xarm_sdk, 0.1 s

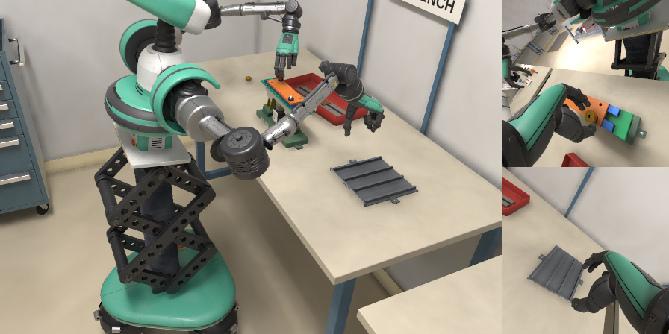R 491 -410 1074, 1 0 -100, 100 -1 1, 65, tips 15 6 125, 24 86 126, 6 87 125, -10 40 66, -21 39 59. L 487 64 1051, 1 0 -100, 61 79 0, 36, tips 15 -21 124, 24 -72 126, 6 -72 125, -10 -39 65, -22 -40 58. Base. Camera -279 -1309 1750, 35 73 -58, 91 -41 2
right.set_servo_cartesian([490.7, -410.1, 1073.9, 179.6, 0.2, 89.4])
right.set_gripper_position(576)
right.move_thumb(15.4, 6.4, 124.5)
right.move_index(23.7, 86.2, 125.6)
right.move_middle(6.3, 86.7, 125.4)
right.move_ring(-9.7, 40.1, 66.3)
right.move_little(-21.4, 39.4, 59.1)
left.set_servo_cartesian([487.2, 63.6, 1050.8, 179.8, 0.2, 142.2])
left.set_gripper_position(317)
left.move_thumb(15.5, -21.3, 124.1)
left.move_index(23.9, -72.2, 125.5)
left.move_middle(6.3, -72.0, 125.2)
left.move_ring(-10.0, -39.4, 64.7)
left.move_little(-21.9, -39.7, 58.1)
base.move(0.0, 0.0, 0.0)

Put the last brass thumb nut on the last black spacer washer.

right.set_servo_cartesian([490.5, -410.0, 1074.0, 179.5, 0.2, 89.4])
right.set_gripper_position(581)
right.move_thumb(15.5, 5.8, 124.5)
right.move_index(23.7, 86.4, 125.6)
right.move_middle(6.3, 86.8, 125.4)
right.move_ring(-9.7, 40.1, 66.4)
right.move_little(-21.4, 39.5, 58.4)
left.set_servo_cartesian([487.5, 66.3, 1071.4, 179.8, 0.2, 143.7])
left.set_gripper_position(314)
left.move_thumb(15.2, -21.1, 124.2)
left.move_index(24.6, -72.6, 125.4)
left.move_middle(6.3, -71.9, 125.3)
left.move_ring(-10.0, -40.2, 65.9)
left.move_little(-21.7, -39.7, 58.2)
base.move(0.1, 0.0, 0.0)
